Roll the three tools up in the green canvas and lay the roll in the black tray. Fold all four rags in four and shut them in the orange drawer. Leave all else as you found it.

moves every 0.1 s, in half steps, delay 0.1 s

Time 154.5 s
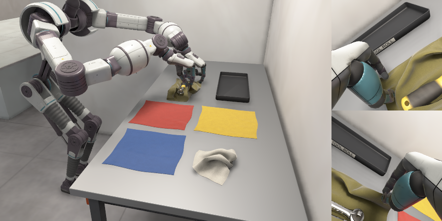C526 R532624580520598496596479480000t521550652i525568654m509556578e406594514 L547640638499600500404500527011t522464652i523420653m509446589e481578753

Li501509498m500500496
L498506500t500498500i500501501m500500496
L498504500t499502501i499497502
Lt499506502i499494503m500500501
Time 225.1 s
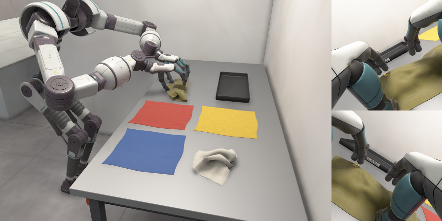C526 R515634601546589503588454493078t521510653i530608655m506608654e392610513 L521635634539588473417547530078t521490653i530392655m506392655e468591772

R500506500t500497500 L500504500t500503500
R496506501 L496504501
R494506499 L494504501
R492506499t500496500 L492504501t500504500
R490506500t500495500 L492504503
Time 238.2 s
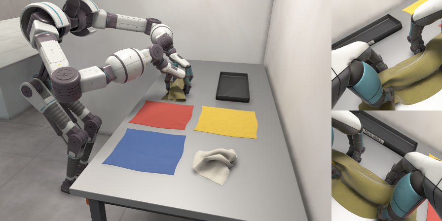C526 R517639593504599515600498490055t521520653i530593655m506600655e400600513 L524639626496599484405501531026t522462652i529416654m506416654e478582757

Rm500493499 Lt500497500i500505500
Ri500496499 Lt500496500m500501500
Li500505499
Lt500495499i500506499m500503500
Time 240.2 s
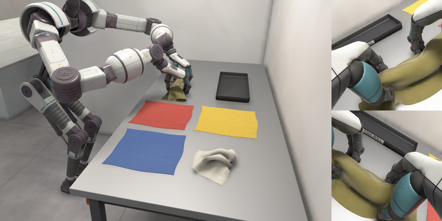C526 R517639593503599515600498490055t521521654i530593654m506599655e400600513 L524639626496599484405501531024t522463653i530419655m506418654e478582757

R500498500500502500500
hold
R500496500 L500498500
R500492500 L500494500
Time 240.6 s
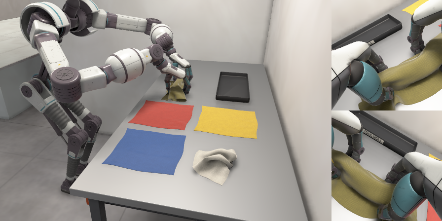C526 R517639593504599515599498490055t521521653i530592654m506599655e400601513 L524639626496599484405501531023t522462653i530420655m506418654e478582757

R502488500 L500490500
R502486500 L500488500m500503499
R502484500 L500484502t501492498m500503499
R502482500 L502482502
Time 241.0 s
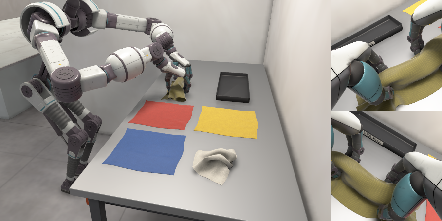C526 R518637593504599515599498490054t521521653i530592654m506599655e401600513 L524638626496599484405501531020t522460653i530420655m506421654e478582757

R502480500 L502480500
R502480500 L502482500m500501500
R502480500t500510499m500493499 L502482500
R502478500i500496500 L502480502
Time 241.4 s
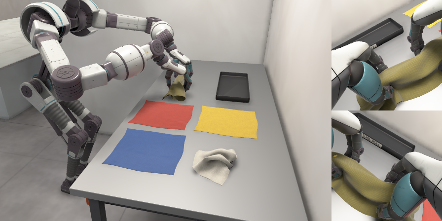C526 R518633593504599515599498490053t522522654i530592654m506598655e402599513 L524634626496599484405501531017t522458652i530420654m506422653e479580757

R504478499 L504480501
R506478501 L507480503
R508480501t500511498 L509480502e502484500
R511480502i500496499 L513478502e502482502
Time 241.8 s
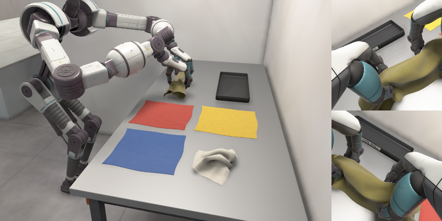C526 R519629593504599515599498490052t522522654i530592654m506598655e403597513 L525630626496599484405501531017t522458652i530420654m506422653e479579757

R513480502 L514478501
R515480503 L515480503t500495499i500507498
R517476503e517484505 L517476503
R517474503 L519476505
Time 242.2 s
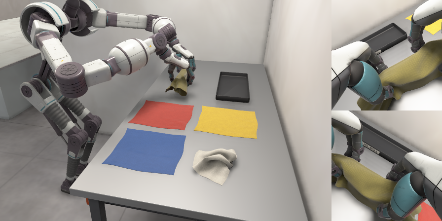C526 R522625593503599515599498490051t522523653i530592654m506598655e406596515 L529626627496599484405501531016t522458652i530421654m506422653e480576757

R519474503 L519476505
R515480503 L515482503
L506490501m500501500
hold
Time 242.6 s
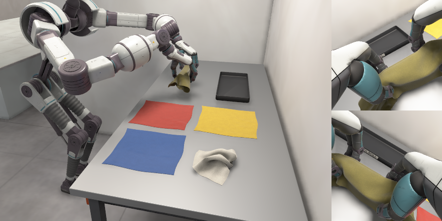C526 R525621594503599515599498490051t522523653i530592654m506597655e409593516 L532622628496599484405501531016t522458652i530421654m506422653e480574757

hold
hold
hold
Lt500495499
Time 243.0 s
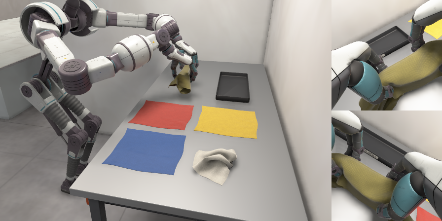C526 R525621594503599515599498490051t522523653i530592654m506597655e409593516 L532622627496599484405501531015t522458652i530421654m506423653e480574757

L498498502
hold
hold
hold
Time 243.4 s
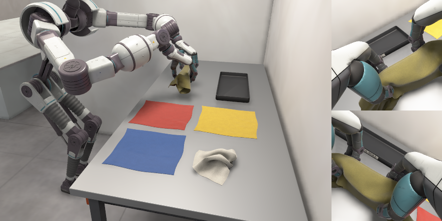C526 R525621594503599515599498490051t522523653i530592654m506597655e409593516 L532622628496599484405501531015t522458652i530421654m506423653e480574757

hold
hold
hold
hold
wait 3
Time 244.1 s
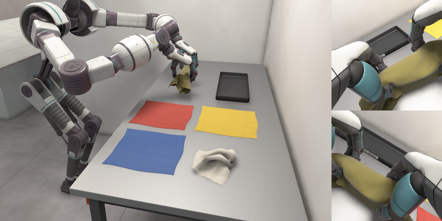C526 R525621594503599515599498490051t522523653i530592654m506597655e409593516 L532622628496599484405501531015t522458652i530421654m506423653e480574757

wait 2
R528494509500502498500 L526496511499502496500
R555492520499502496500 L555494520499502494500e498494509
R570492526497502494500 L572494527499502494500e498492509
R570494526497502492500 L572496525499502494500t500495498e499494504
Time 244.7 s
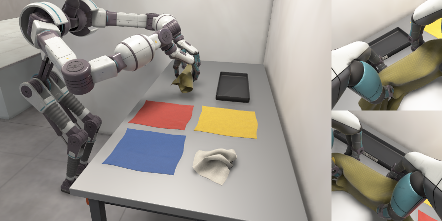C526 R530620596505599515599497489051t522523653i530592654m506597655e414593519 L537621629498599484405503531015t522457652i530421654m506423653e480573757

R565492523499502492500 L567494524497502494500e499498504
R561494521499502492500 L565494521497502492500e499500504
R560494519499502492500 L563494521499502492500i500506499
R562494519499502492500 L562494519499502492500
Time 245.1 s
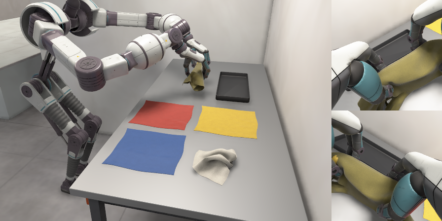C526 R544620601508599514599493489051t522523653i530592654m506597655e423593527 L552621634501599483406507533013t523456651i530422654m506423653e480573758

R562494517499504492500e535494536 L562496517497502494500
R560496515499504492500e533492535 L562496515497502492500
R557496512499502492500 L559496514
R555498510497502492500 L557498510499502492500
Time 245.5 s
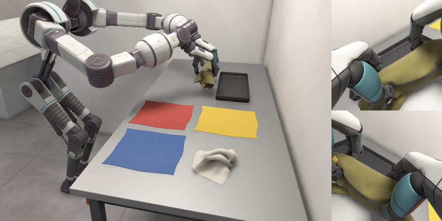C526 R557619604513598513599489487051t521523653i530592654m506597655e431592535 L565620638505598482406511534013t523456651i530423654m506423653e480573757

R554496506497502492500 L556498506499502492500
R554496504499502492500 L556498506499500492500e507498482
R553498500498504490500 L553498502497500492500e509498480
R551498499499504492500 L551498499499502492500e508502476
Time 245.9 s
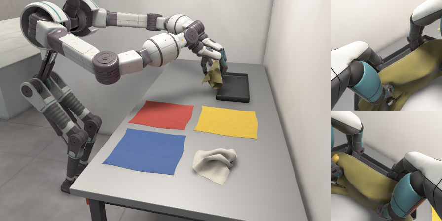C526 R569619606517598511598485487051t521523653i530592654m506597655e437591543 L577620639509598481407515534012t523456651i530423654m506423653e481573753

R548498495499502492500 L550498495499502492500e509502472
R547496491499502492500t500508499i500496500m500495499 L550496493499502492500
R546506487496502491500t500504500i500497500m500496500 L549500489497502492500
R550506487498502490500t500503500i500497500 L550500485496500491500
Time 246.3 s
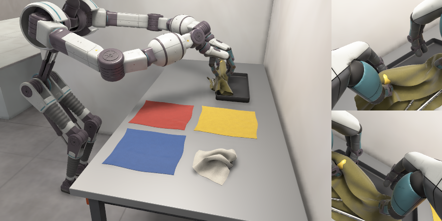C526 R580619605521597510597480486036t522533652i530588654m506591654e442590549 L587620639513597480409520535008t522454651i530427653m506423653e483573748

R543506488498500490500t499496502i500501501m500499501e513494518 L542502486498500490500
R521502494t499499501i500498501m500497500e505494505 L523502492m500501500
Rt499501501m500495500e500500498
Rt500504500i500495500m500495500 Li500501500
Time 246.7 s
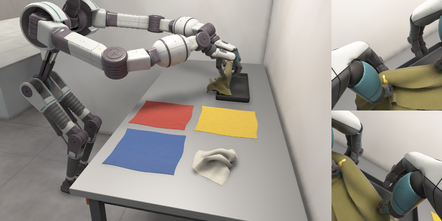C526 R588619603526596509596475486035t522532653i530586655m506588655e444589553 L596620636518596479410524536008t522453651i530427653m506424653e485575742

Ri500496500m500495500 L498498500498498498500t500498500
Ri500498500m500499500
R502502500t500499500 Li500502499
Rt500499500m500499500
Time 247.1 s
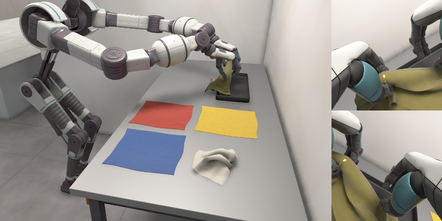C526 R588619603527596509596474486026t522535653i530581655m506582654e444590553 L596620636519596478410525535007t522453651i530427653m506424653e484575742

Rt499500500i500499500 Lt500499500i500501500
Rt500501500
hold
Lt500500501
